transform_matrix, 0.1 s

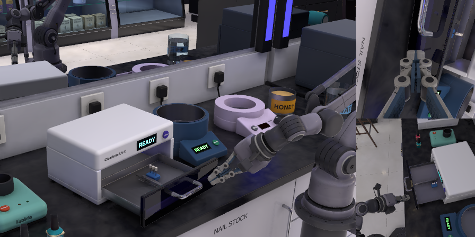R 235 -182 74, 33 -63 -70, 24 -66 71, 0. Camera 1097 611 712, -62 -68 -38, -75 66 4
matrix: 0.911 0.245 0.333 0.235 0.408 -0.662 -0.629 -0.182 0.066 0.708 -0.703 0.074; gripper: 0.000

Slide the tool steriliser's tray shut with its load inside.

matrix: 0.910 0.240 0.338 0.239 0.409 -0.651 -0.640 -0.209 0.066 0.721 -0.690 0.064
